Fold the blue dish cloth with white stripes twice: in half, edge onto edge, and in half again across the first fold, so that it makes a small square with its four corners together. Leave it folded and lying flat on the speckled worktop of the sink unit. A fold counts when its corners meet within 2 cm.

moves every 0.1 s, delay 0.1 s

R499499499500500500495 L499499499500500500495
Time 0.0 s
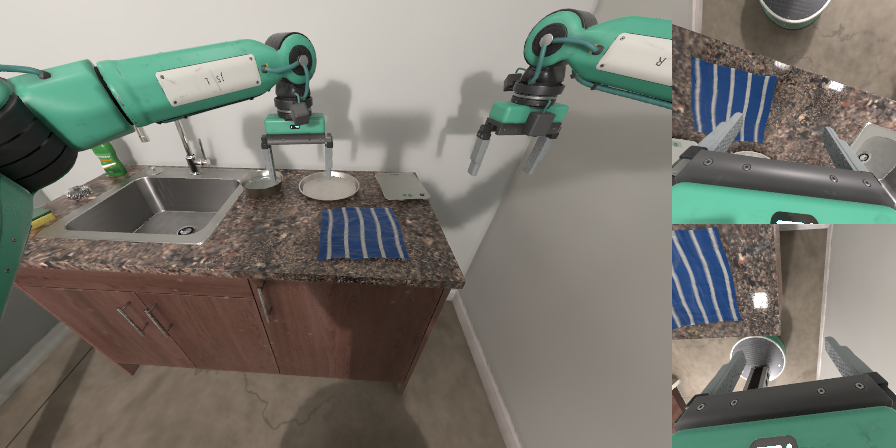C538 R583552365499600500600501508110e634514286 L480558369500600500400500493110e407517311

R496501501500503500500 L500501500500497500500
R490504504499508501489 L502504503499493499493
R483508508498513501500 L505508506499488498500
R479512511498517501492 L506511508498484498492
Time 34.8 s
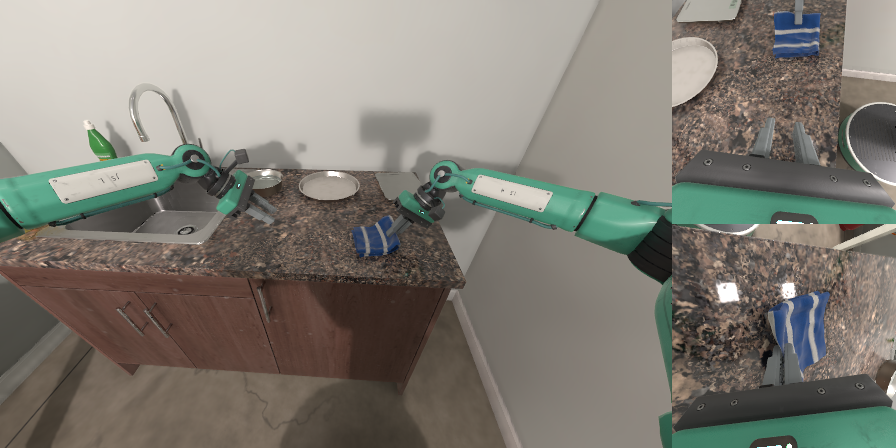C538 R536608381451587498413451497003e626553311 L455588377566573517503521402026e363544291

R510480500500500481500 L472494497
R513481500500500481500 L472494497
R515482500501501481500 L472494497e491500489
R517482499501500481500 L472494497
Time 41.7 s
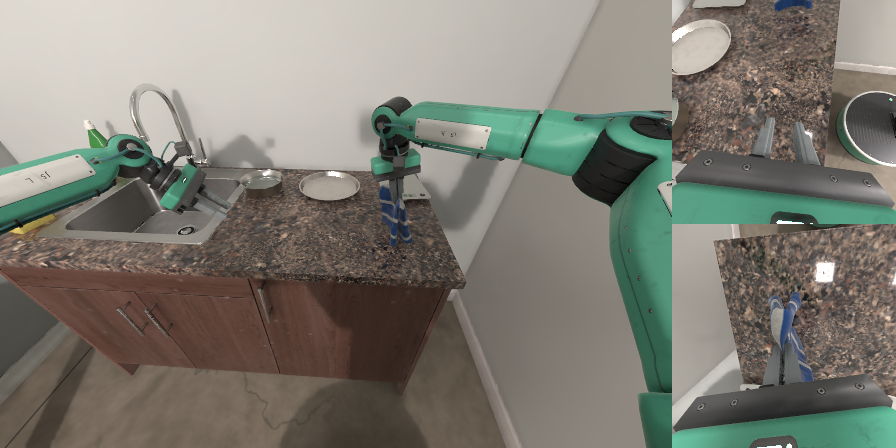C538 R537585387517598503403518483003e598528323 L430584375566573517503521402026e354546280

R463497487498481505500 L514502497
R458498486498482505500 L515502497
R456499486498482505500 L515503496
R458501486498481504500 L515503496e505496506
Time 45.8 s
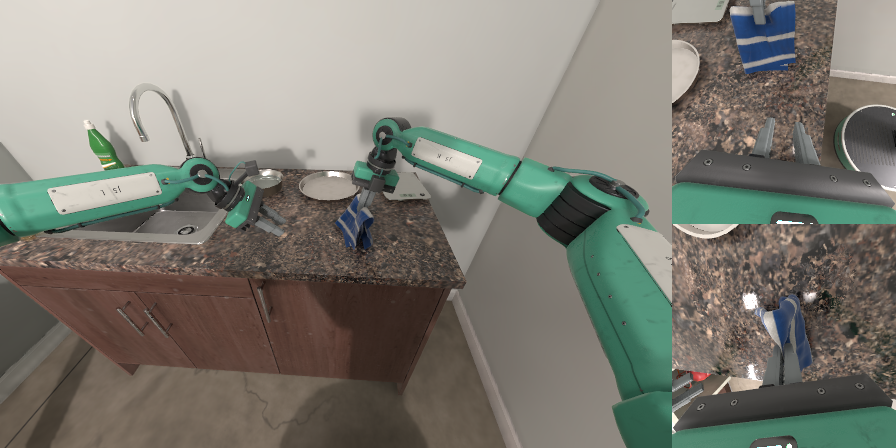C538 R516593388473596499596527503003e602552326 L466592368566573516502520402026e365543293

R530501499500500506500 L524500497496500502500
R532503500500499509500 L531501497494500502500
R531505500499499510500e526512485 L534502496493499502496
R529508499499500511500e525513485 L535504496492499502500e530493523
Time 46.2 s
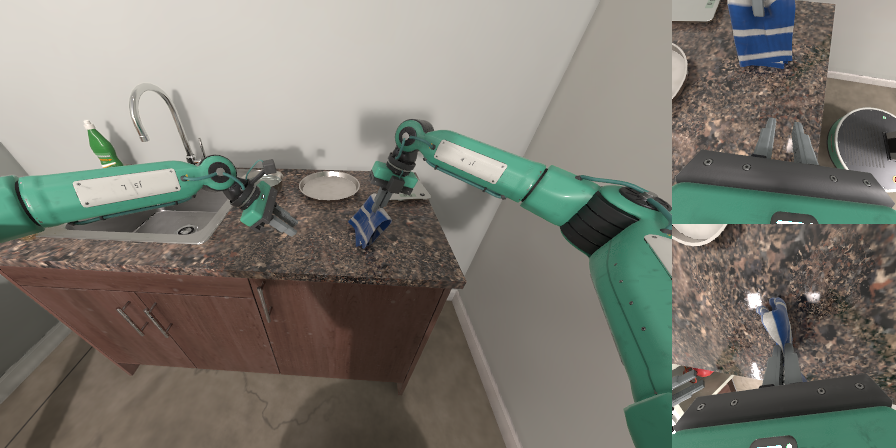C538 R528594389464593499593536503003e613556320 L476592368565575511502512401019e373541300

R528510499500500511500 L535504497493500502500
R527512499500500510500 L536504497493500502500
R527516499500500509500 L535508496493500502497
R525517500500500509500 L535508497493500502500
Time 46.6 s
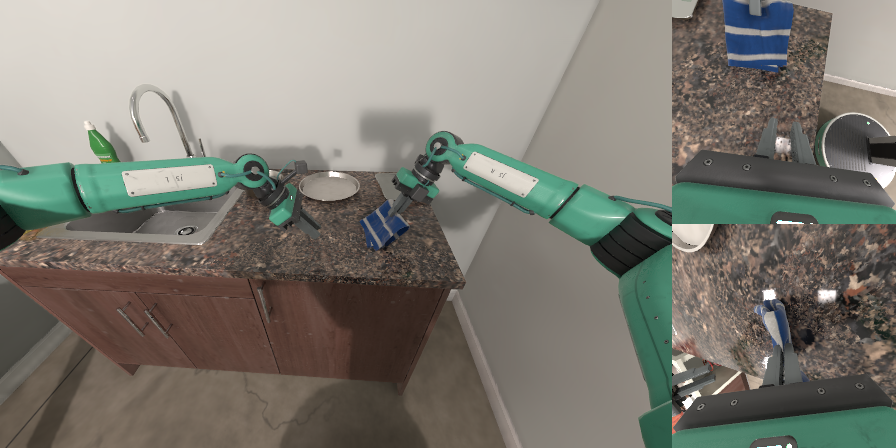C538 R540599389450587498587550503003e623563313 L491595367562578503502501400016e386539309

R523520499500500509500 L534509497493500502500
R521521499499500508500 L534510497493499502500
R519521499499500508500 L532510498493499502500e533505515
R514517499500500506500 L525509498495500501500e530504513
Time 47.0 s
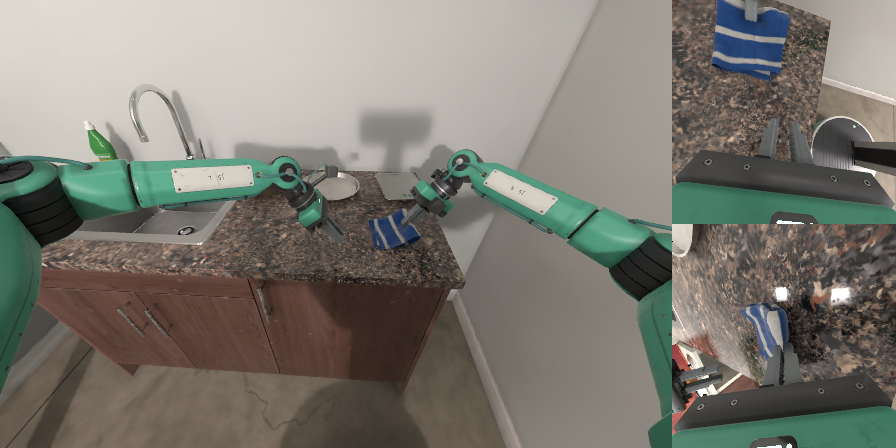C538 R550608389440580498580560502003e628570307 L506600366560580495503491400016e399540316

R510513499500500504500 L518506498496500501500e522505509
R504506499 L508503498
L502500498
hold
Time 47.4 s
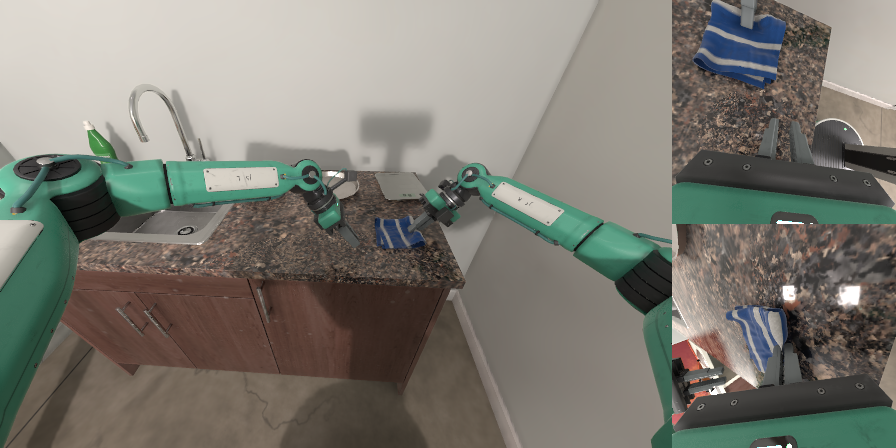C538 R554613389436577498577564502003e629573306 L512602366559580490503486401016e404541318

R499498499
hold
hold
L498499499
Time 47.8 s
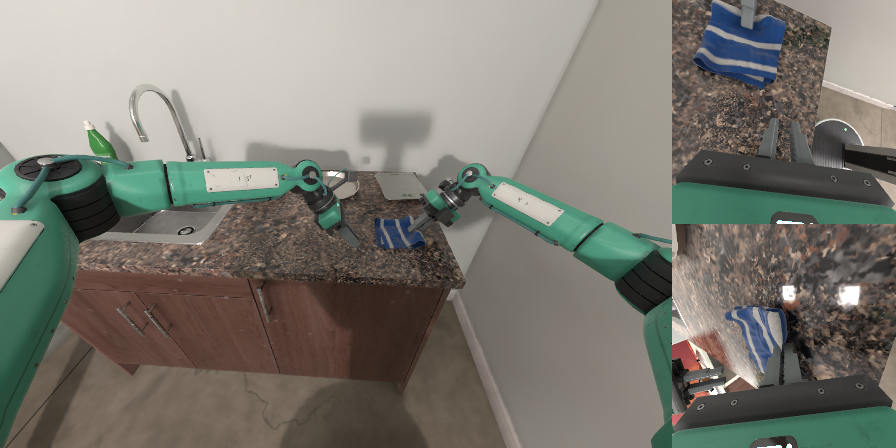C538 R554613389436577498577564502003e630573306 L513602366559580491503486401016e404541318

hold
hold
hold
R500497499501500500511 L504499502501498500500
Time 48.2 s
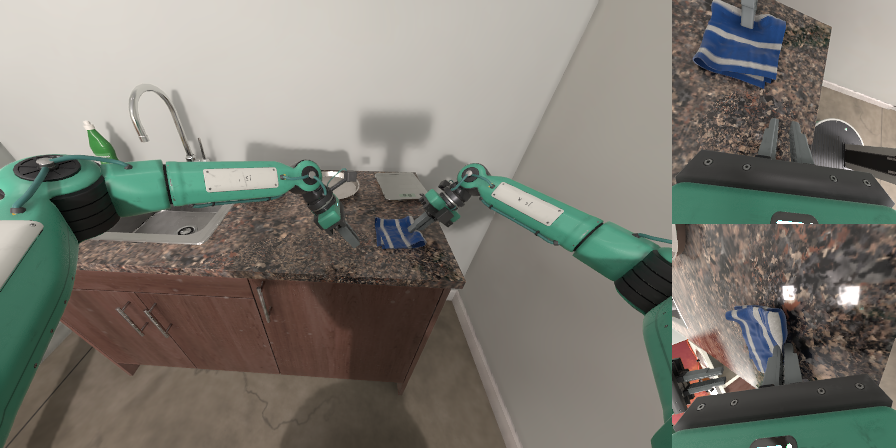C538 R554613389436577498577564502003e630573306 L512602366559580491503486401016e404541318

R502495499501500500519 L509499505501496500504
R506492499 L518499509502493500500
R510491499500500500504 L525500514503490501505
R514487499 L528500516504487501500
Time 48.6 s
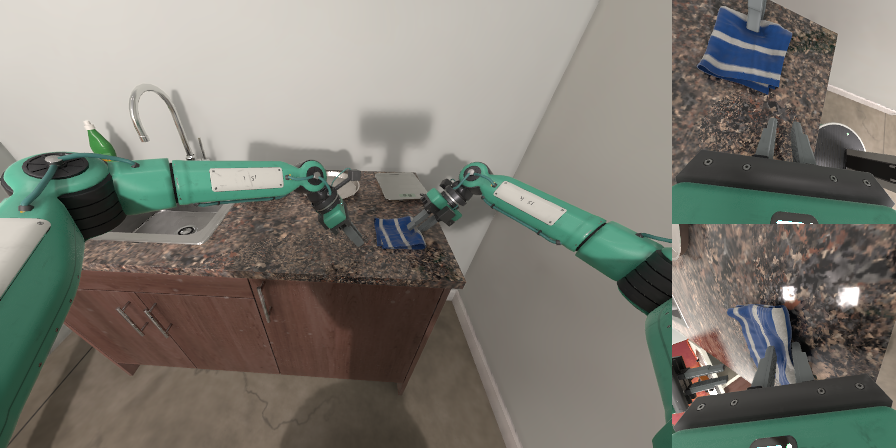C538 R556611390436577498577564503026e631572305 L518602369559581497511488401025e411539320

R516483499500500499485 L528501515505485501504
R515479499500500494500 L525503513505484502500
R510477499500500489478 L522504512505483502500e536476499
R504476499500500486500 L516505509506483501500
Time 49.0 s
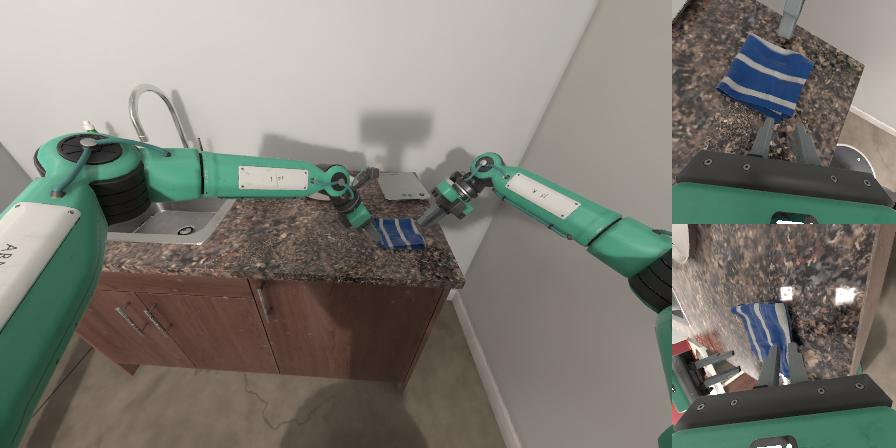C538 R562604390440580498580560503001e631567305 L529604376556582514532494405029e424531320

R500475499501500486500 L511506506506483501500
R497479498501500488500 L505505502504487501500
R497484498500500491500 L502503500503491501500
R497491499
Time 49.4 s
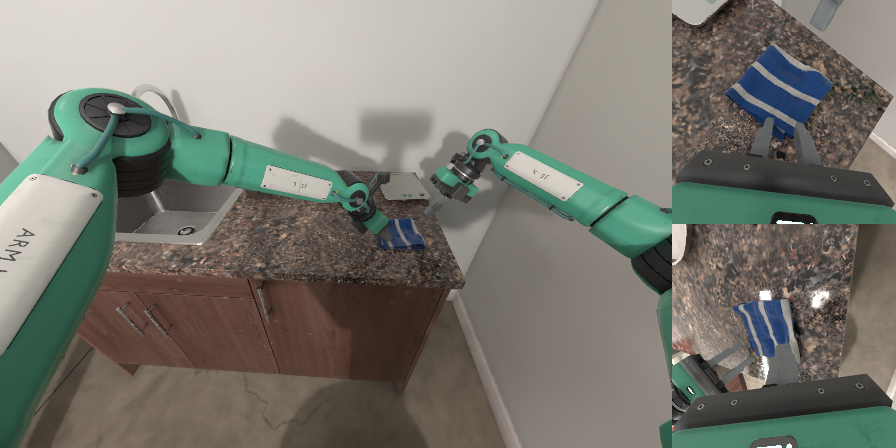C538 R562596390456590499590544503000e629560308 L534606379550581531551501414029e436520317

hold
L498499500500499500500
L499499499
hold
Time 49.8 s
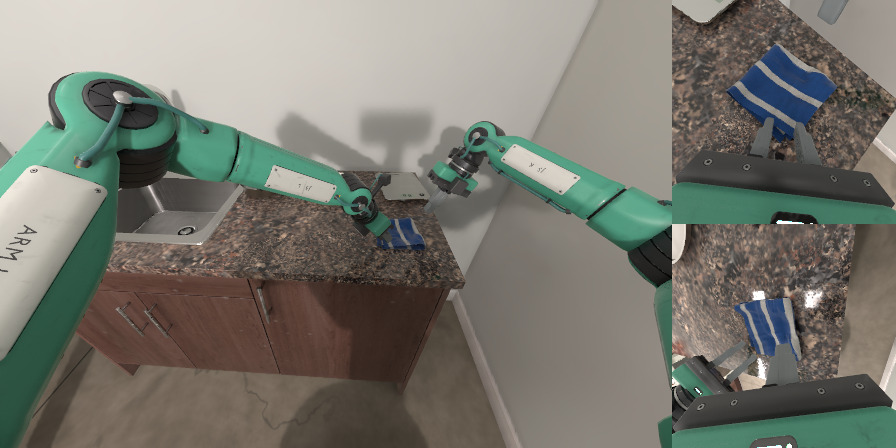C538 R562594390458591498591542503000e628560308 L534607379549581533554502416029e437518316

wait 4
L499499499
hold
hold
L499499497500494500497
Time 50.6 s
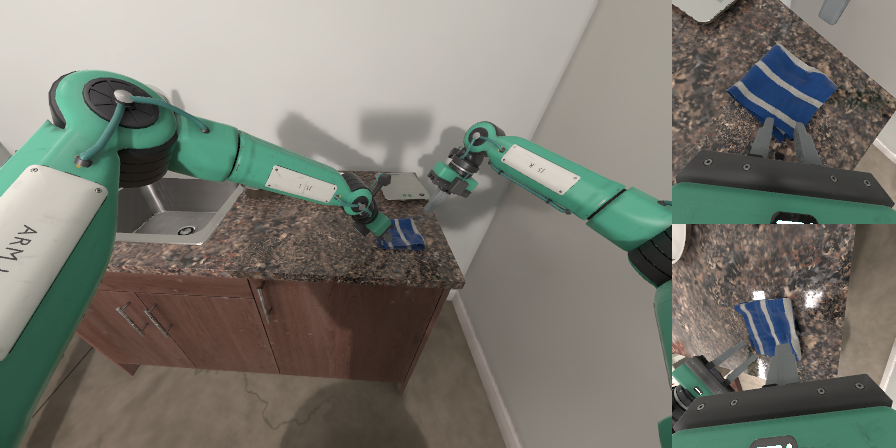C538 R562594390458591498591542503000e628560308 L534607379548581533554502416029e437518316

L499500496500488499493
R499498498 L499501495500483499500e532476485
Re498497502 L498504496500482500497e533483487
L498507497500486500500e525494493
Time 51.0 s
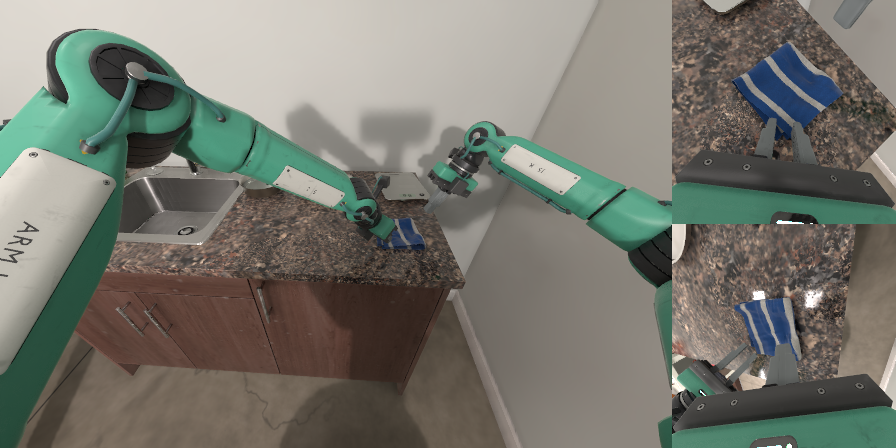C538 R562594390458591498591542503000e628559308 L533608378541581542570501429019e449509311

L498511498500491500500e515503499
L498511499
L499509499
hold
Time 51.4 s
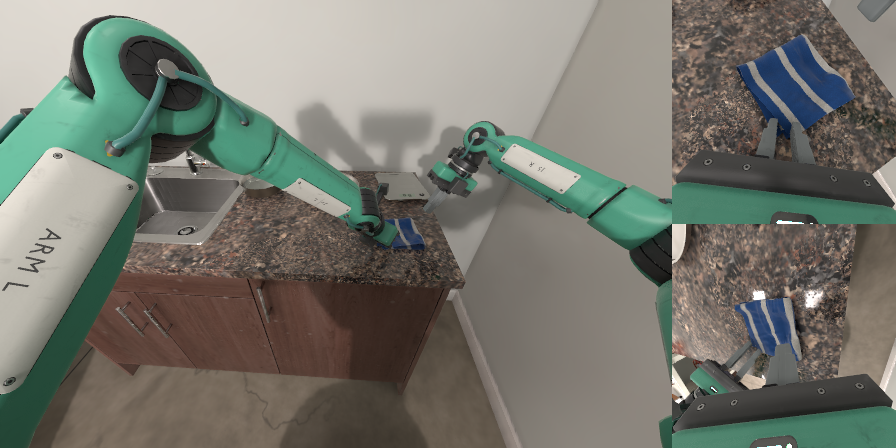C538 R561594390458591498591542503000e628559308 L533613377538581545576501435019e454509310

hold
R499499499
L499501498
L499501498499500500494
L499501497e493509506
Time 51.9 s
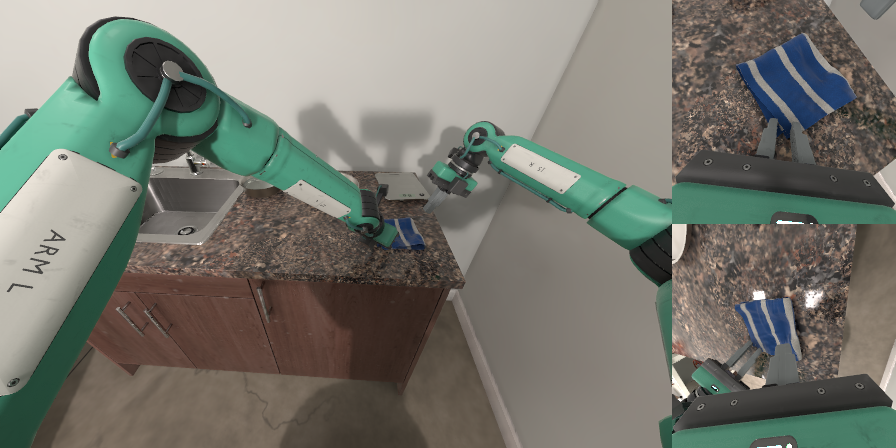C538 R561594390458591498591542503000e628559309 L533613378538581545576501435018e454509310

L498501497500500500491e492508506
L498501497500500500497e492508506
L498501497500500500497e492508506
L498501496500500500497e492508506
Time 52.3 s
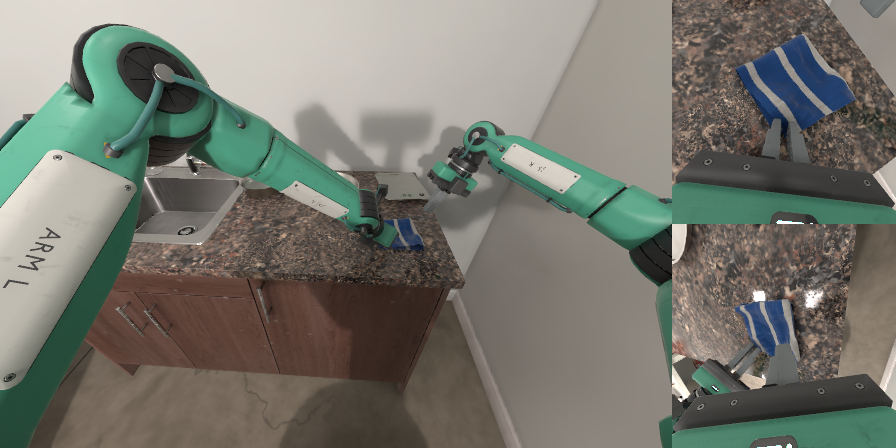C538 R561594390458591498591542503000e628559309 L533612377538581545576501435002e451510311

L498501496e492508506
L498501497500500500504
hold
hold
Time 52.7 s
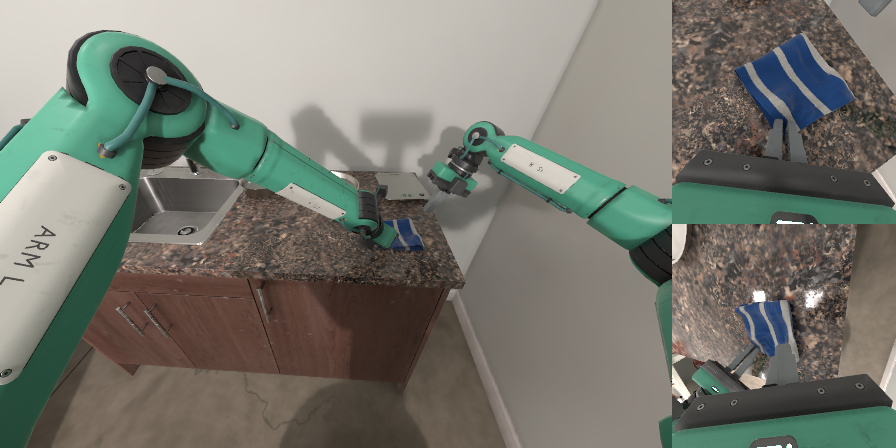C538 R561594390458591498591542503000e628559309 L533613376538581545576501435006e449511312

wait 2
L499498498
L499494498499501500505e487508506
L498491498499505500500e476514510
L496490497499510499506
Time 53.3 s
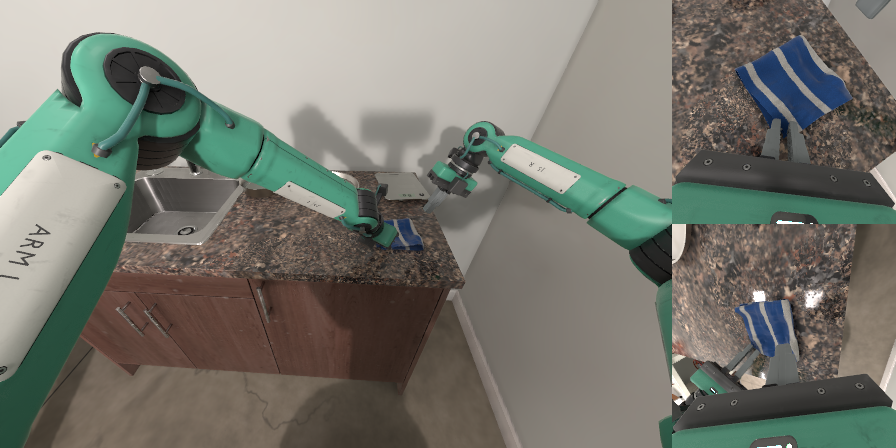C538 R561594390458591498591542503000e628559308 L533611376538581544575500434011e448511312

L493490496499513499500
L492490494499515499505
L490491493499516499500
L488492492498516499500
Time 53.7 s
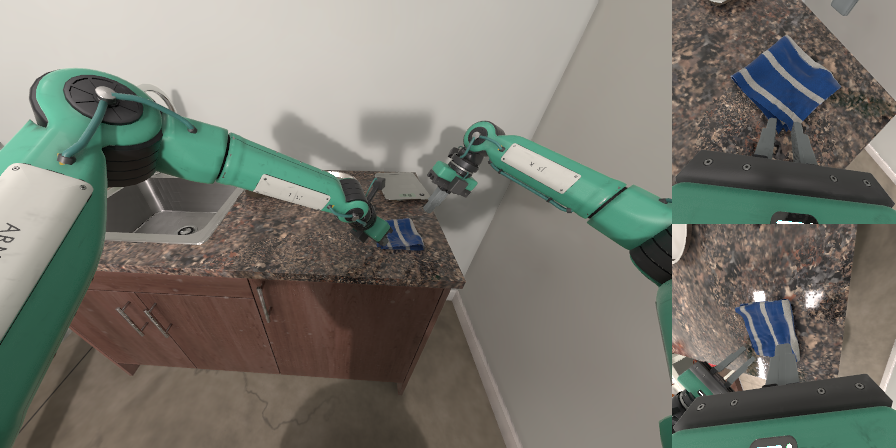C538 R561594390458591498591542503000e628559308 L530607374548581533559498419022e429520317

L486493491498516499500
L485494490499516498500
L484495489499515498500
L485496490499513499503
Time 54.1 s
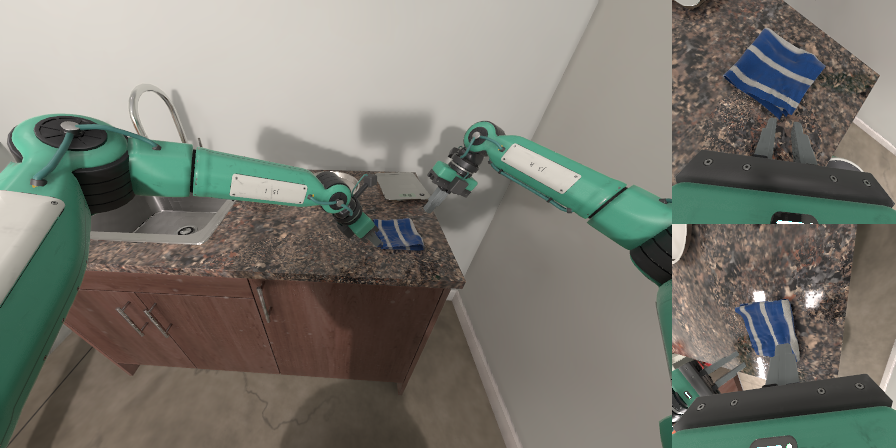C538 R562594390458591498591542503000e628559308 L524605371555581520539496408022e414531319

L491497493
L497499496500503500500
hold
hold
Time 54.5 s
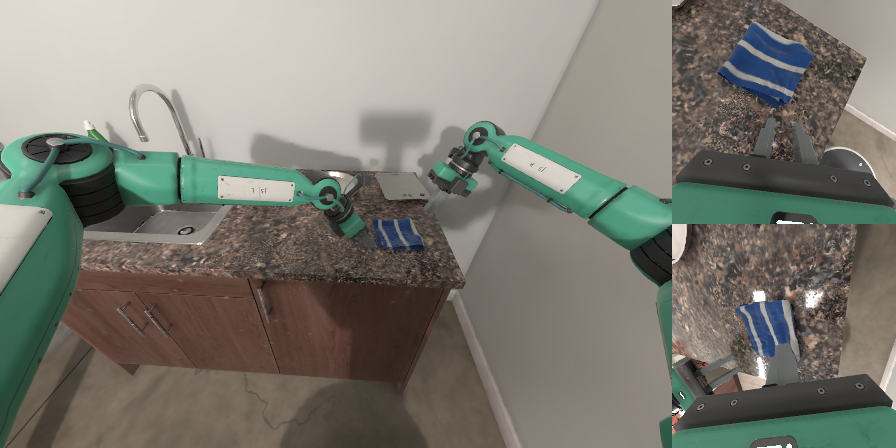C538 R562594390458591498591542503000e628559308 L522604369557581515533495406025e411534319

hold
hold
L503499501500493500500
L507499504500487500500
L511498505501483501500
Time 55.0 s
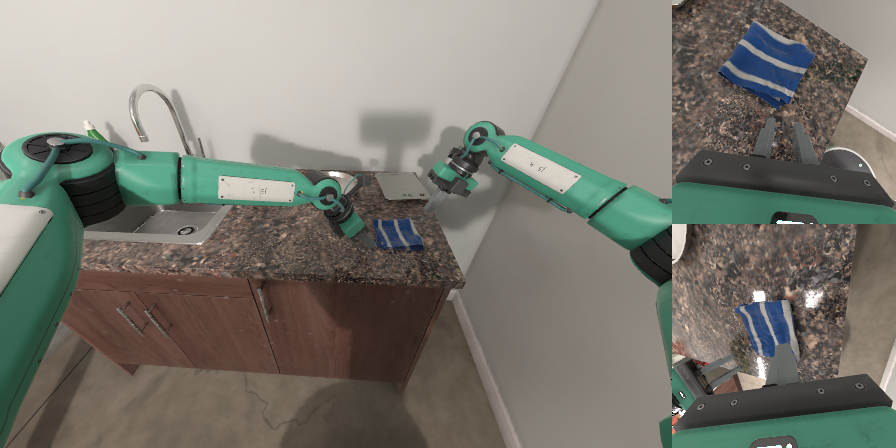C538 R562594390458591498591542503000e629559308 L523604370556581519538495408025e414530318

L511499505501481501500
L510499505501480501500
L509499505501480501503e544465489
L508499504501480501500e546469488
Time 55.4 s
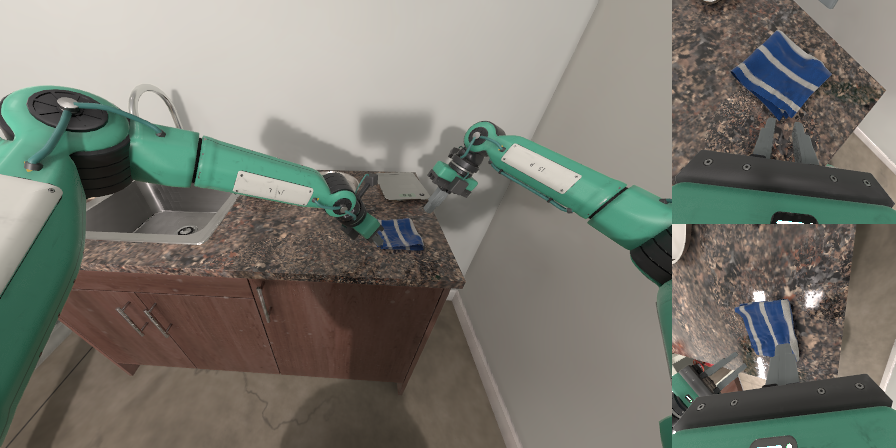C538 R562594390458591498591542503000e628559308 L527605373547581534562496422025e430516315

L507500503501480501500e536483492
L506501503501480501500e525498499
L506501503501480501500e518508503
L505501503501480501500e514514506
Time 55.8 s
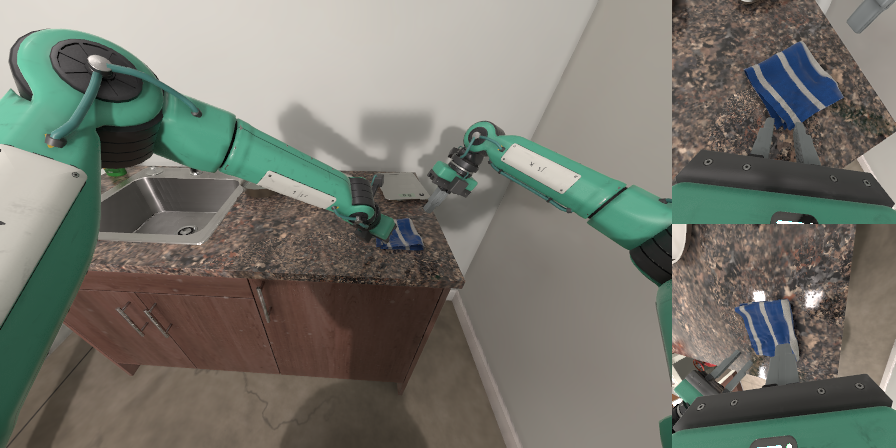C538 R561594390458591498591542503000e628559309 L530605375535582546581498442028e441512313

L505501502502481500500e515514506
L505503501502482500500e516514506
L504506501501485501500e515517507
L503511501500491500500e510518507
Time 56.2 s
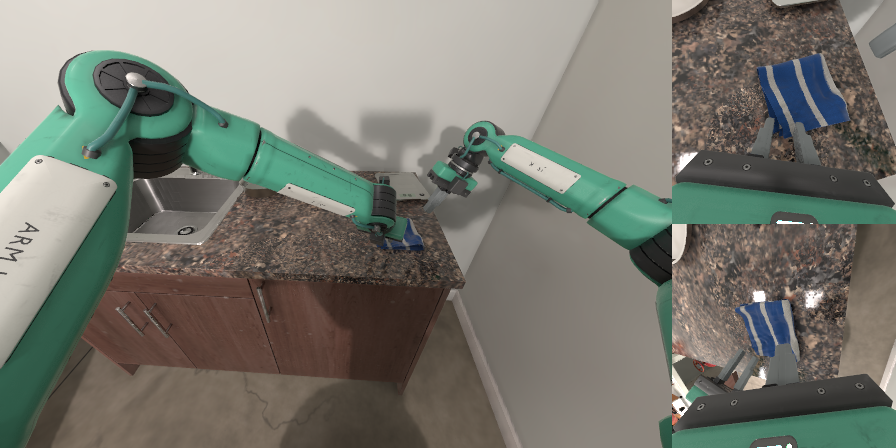C538 R561594390458591498591542503000e628559308 L533607376520581555594500465028e447517315

L501516500500496500500e503522509
L500514500e498522509
L499509499e497517507
L499504499e498510504
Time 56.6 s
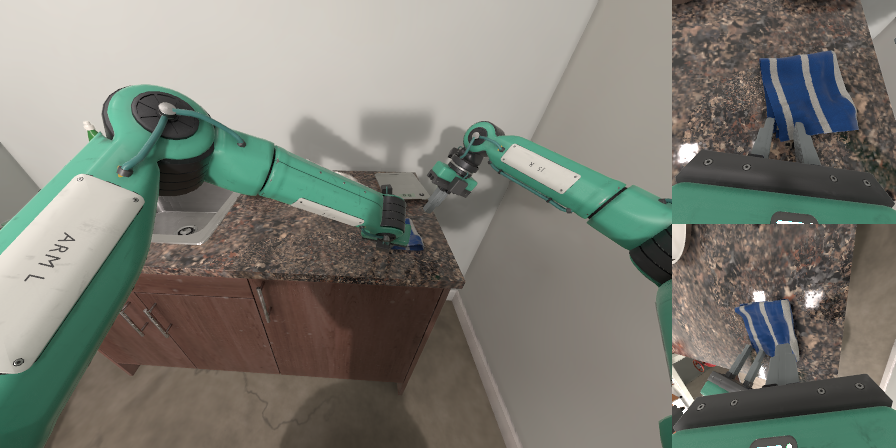C538 R561594390458591498591542503000e628559308 L534612376517581556596500471028e447523318

hold
hold
hold
L498502499500503500495
L497502499500506500490
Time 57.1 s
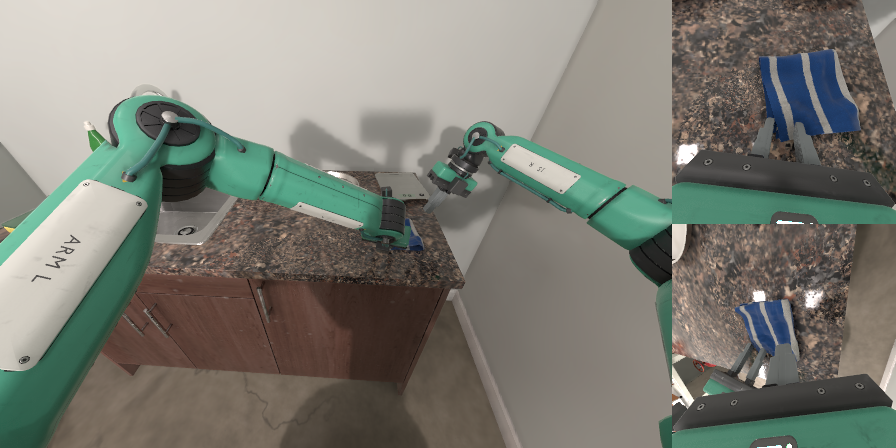C538 R561594390458591498591542503000e628559309 L534613377517581557596500471028e446524318

L496502498499508500490
L496502498499508500500
L497502498500509500500
L497502498500510500500
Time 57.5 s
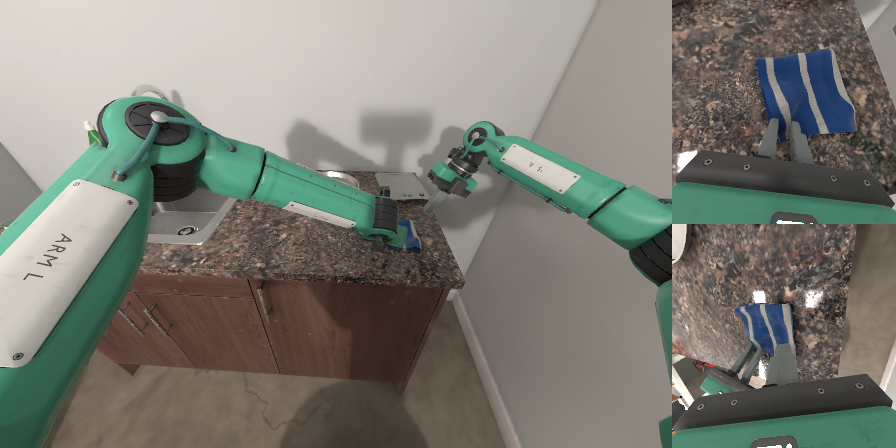C538 R561594390458591498591542503000e628559309 L533613377523581554592500461017e442525319

L498502498499507500500
L498502499
hold
hold
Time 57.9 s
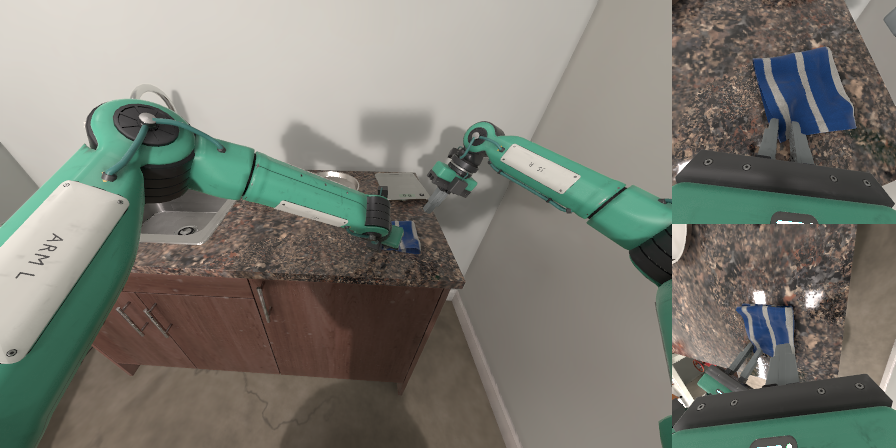C538 R561594390458591498591542503000e628559309 L533613376528581552588500453016e439525319

L498499499
L498495499500501501503
L498492498500506500500
L498490497500511499505
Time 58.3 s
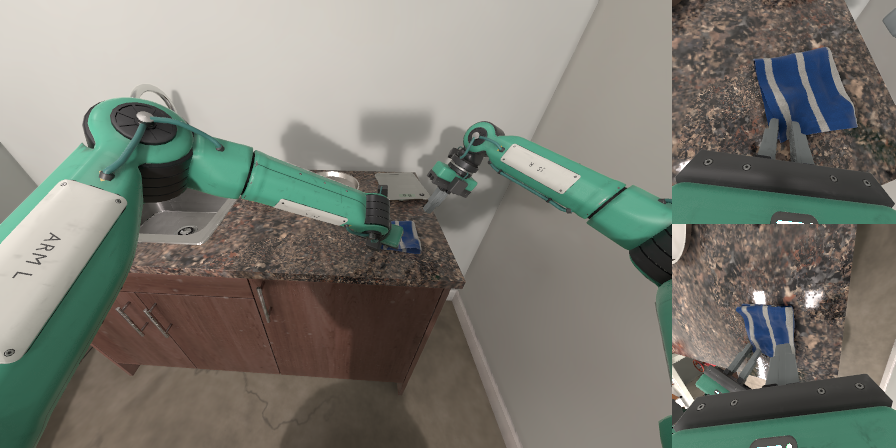C538 R561594390458591498591542503000e628559308 L533611376529581551587500451020e438525319

L495490496499515499500
L493490495499517499503
L491490494499517499500
L489491493499517499503
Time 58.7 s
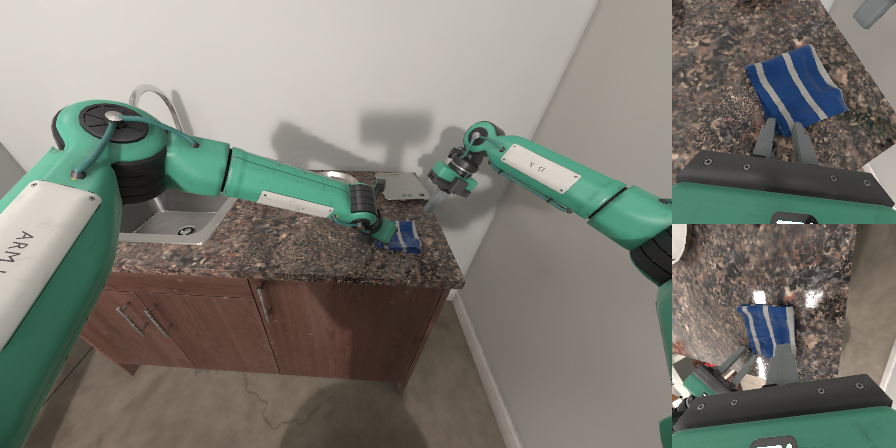C538 R561594390458591498591542503000e628559308 L530608375541581542573498432024e428526319

L487492491499517499500
L485493490499517499500
L484493488499518499500
L482494487499517499500
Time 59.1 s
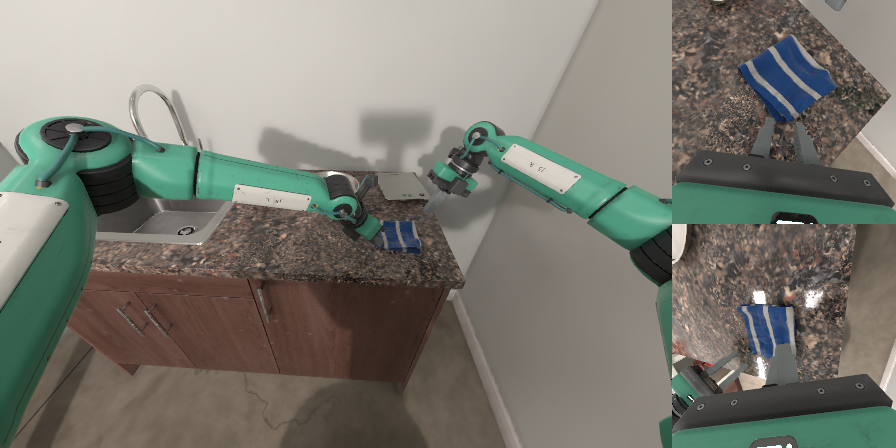C538 R562594390458591498591542503000e628559308 L525605371551581529554496416027e415532319

L482495488499515499500
L483496489499513499500
L490498492499509499500
L496499496
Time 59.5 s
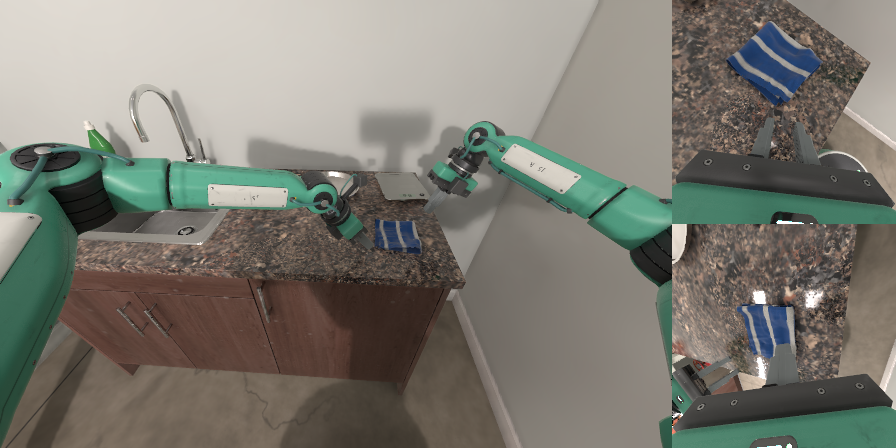C538 R562594390458591498591542503000e629559308 L519603367556581519538495408027e405538318

hold
hold
L502500498505502503500
L505501497510505506500
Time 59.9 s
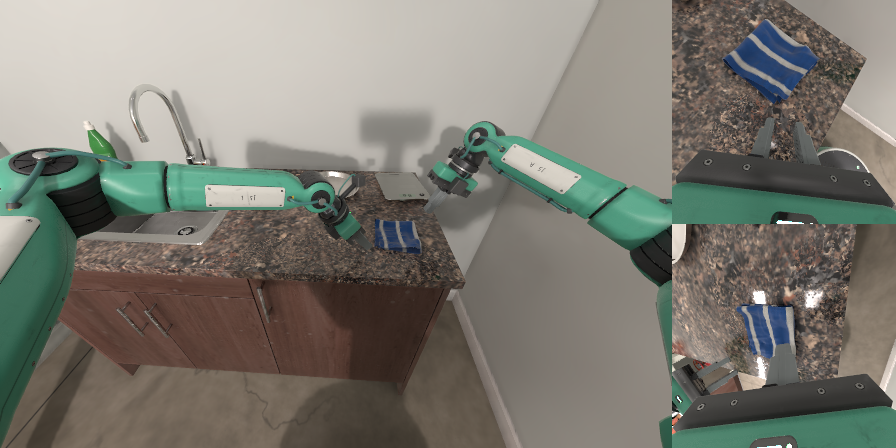C538 R562594390458591498591542503000e628559308 L519604367555581519537497407027e406538318

L508501497513507508500e520482501
L508502498514508509497
L507502497514508510500
L506502498514508509500
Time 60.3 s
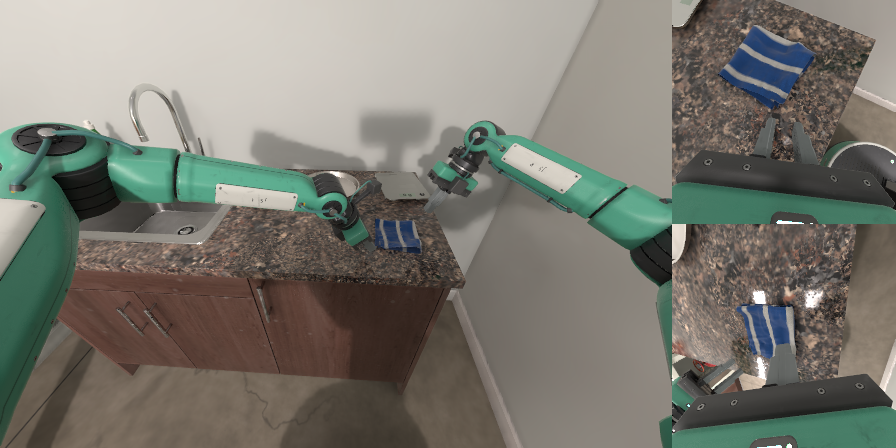C538 R562594390458591498591542503000e628558308 L522604366547583529525519405024e414529318

L505502499514508509500
L505503499514508509500
L505503499514508509500
L504502499514508509500
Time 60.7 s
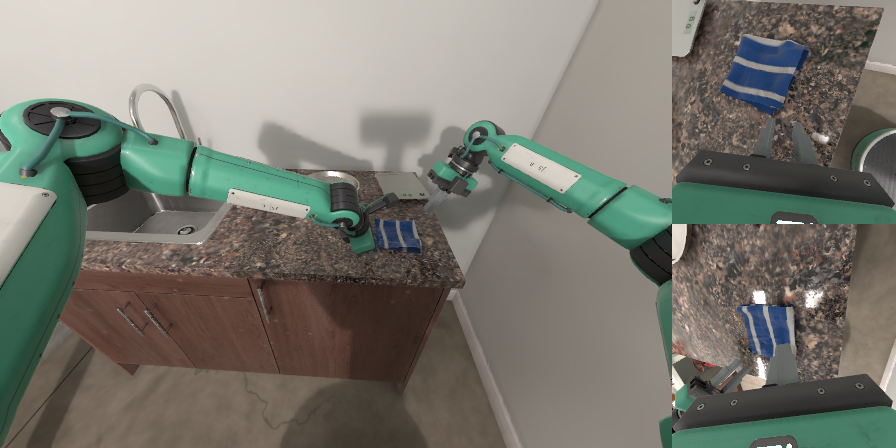C538 R562594390458591498591542503000e628558308 L525606366541582541510541409024e421523317

L503502499514508509500e519490499
L503503500515508509497
L503503501515508509500
L503503500514508509500
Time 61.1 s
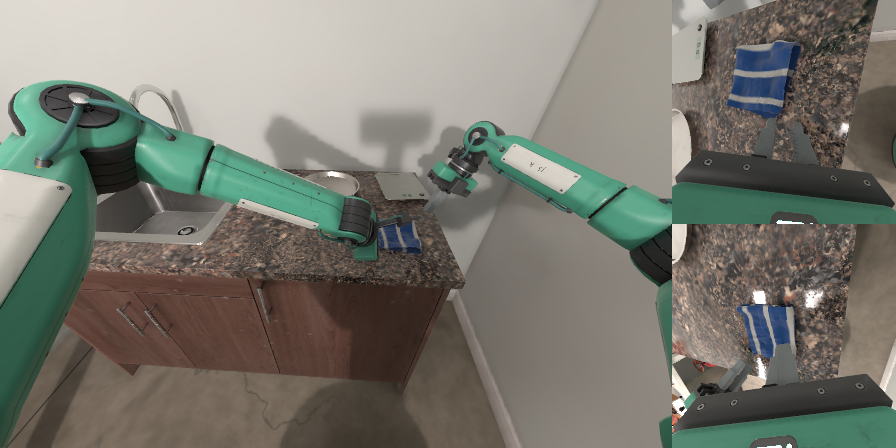C538 R561594390458591498591542503000e628559308 L527608367535577553493559420021e428520317

L502502501514508509500
L502501501514508509500e516498500
L503502502513507508500
L503503503511506507497
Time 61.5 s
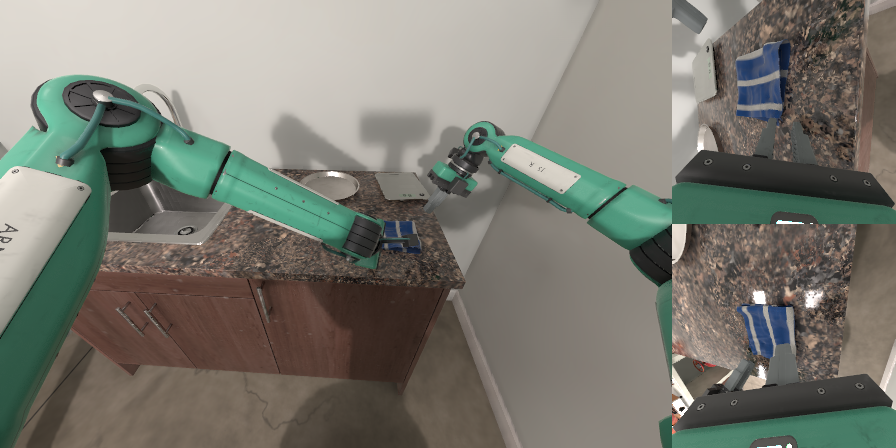C538 R561594390458591498591542503000e628559308 L528609368532570564476572434021e434519317

L504504505507504504500
L504503508
L504503509
L504502510500500500500
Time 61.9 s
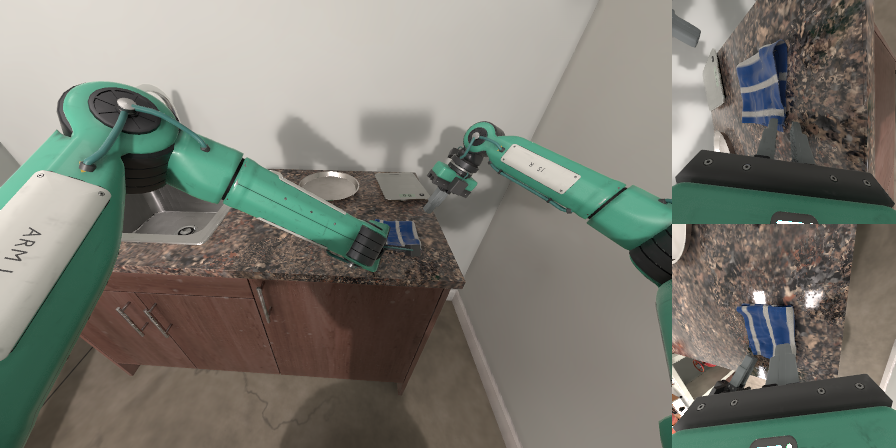C538 R561594390458591498591542503000e628559308 L530611371532567567471574440018e437521318

L504500508
L503500506
L501500503
hold
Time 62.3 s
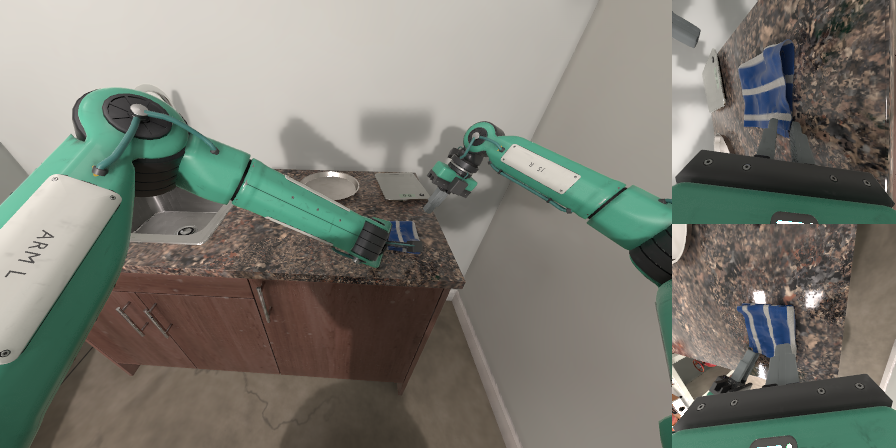C538 R561594390458591498591542503000e628559309 L532611374532567567471574440018e439522318

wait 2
L499500500500500500492
L499501499500500500488
hold
L499500497500500500495
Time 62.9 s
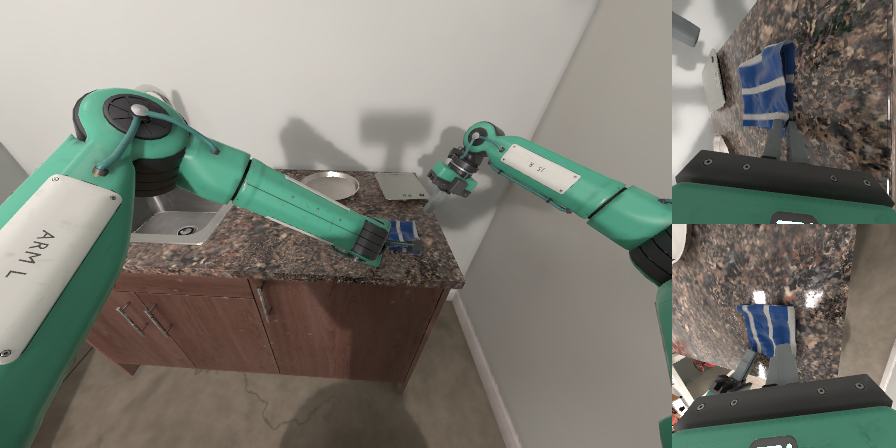C538 R561594390458591498591542503000e628559308 L532612374532567567471574439003e439523318

L498500497e503501500
L498500497e503500500
hold
L499499498
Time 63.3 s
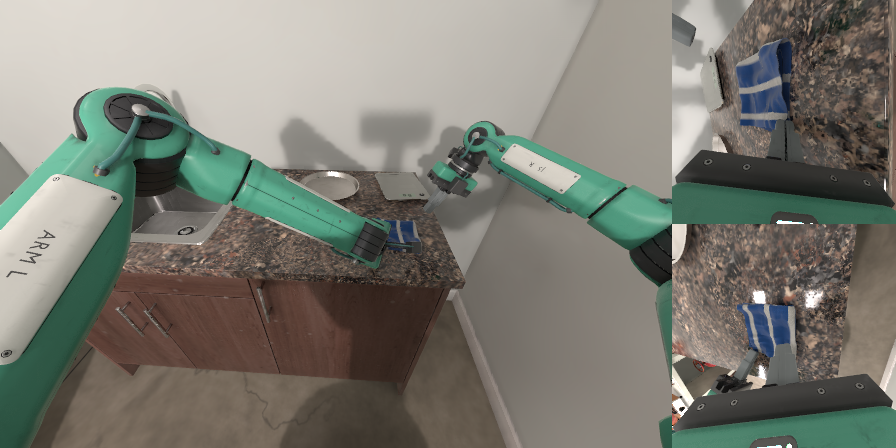C538 R561594390458591498591542503000e628559308 L531612374532567567471574439001e439522318

L499498499
L498495500
L497493501
L495493502
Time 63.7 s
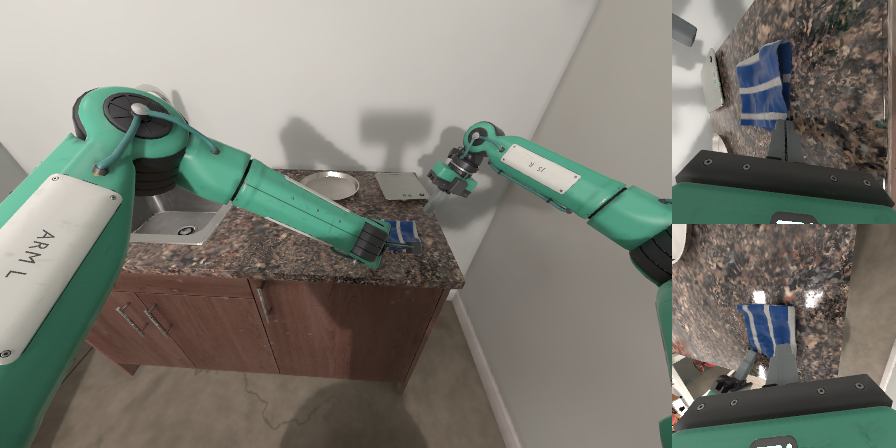C538 R561594390458591498591542503000e628559308 L531611374532567567471574439001e438521318

L494496504
L493498504
L494500504
L496500502
